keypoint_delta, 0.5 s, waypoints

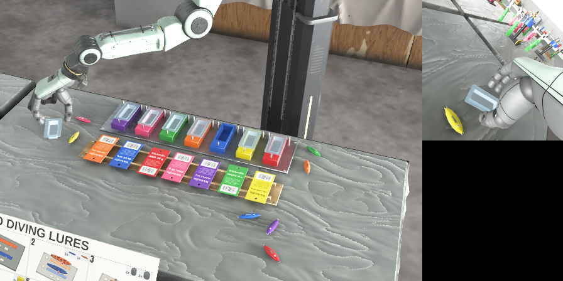R -474 1057 1439, -2 100 0, -99 -2 -10, 60, tips 20 16 149, 31 95 150, 8 96 150, -13 49 79. Base. Camera 1113, 1 62 78, 100 -2 0

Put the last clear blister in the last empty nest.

R494507499502500501493498499t500500500i500500500r500500500
